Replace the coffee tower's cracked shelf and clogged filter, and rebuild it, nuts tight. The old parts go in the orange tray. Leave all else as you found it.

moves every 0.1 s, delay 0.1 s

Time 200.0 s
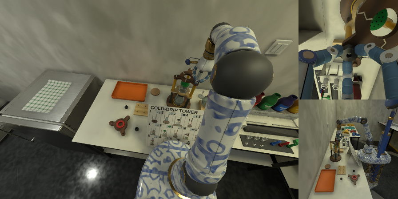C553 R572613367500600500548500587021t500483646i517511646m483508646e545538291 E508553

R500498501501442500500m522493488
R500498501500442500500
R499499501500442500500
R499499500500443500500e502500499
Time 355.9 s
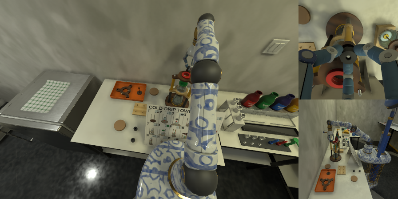C553 R568616400500600500575500434021t500482646i516509645m483510646e548564321 E508553

R500500499499556500500
R500499499500540500500
R499499499500518500500
hold
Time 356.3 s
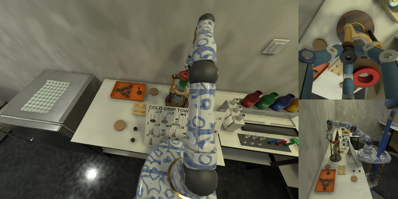C553 R568616400500600500501500400021t500482646i516509645m483510646e546565322 E508553

hold
Rt500514493i482493491m519487489
Rt500507497i491497496m509494496
R499499499500497500500t500499500i500501500m500500501
R499499499500481500500i501501500m499500500
R499500499500460500500t500499500i501501500m499501500
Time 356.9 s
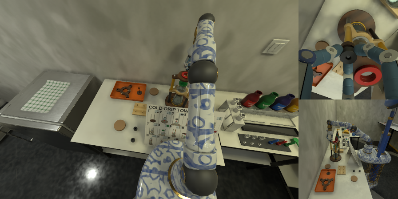C553 R568616400500600500498500400023t500481646i516509646m482510647e546565322 E508553

R500500499500447500500t500499499i501501499m498501499
R500500499500444500500t500497499i503501499m497503499
R500500500501443500500t500495500i505502500m497503500
R500500500501444500500t500495500i506502501
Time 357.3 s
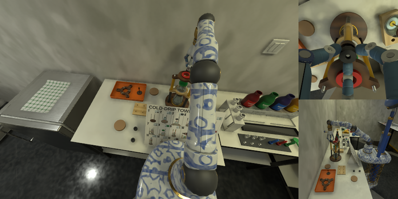C553 R567616400500600499561499421028t500478646i518512645m480511646e548564322 E508553

R500499500500444500500i503501501
R500499500500444500500t500499500
R501500500500444500500
R500500500500444500500
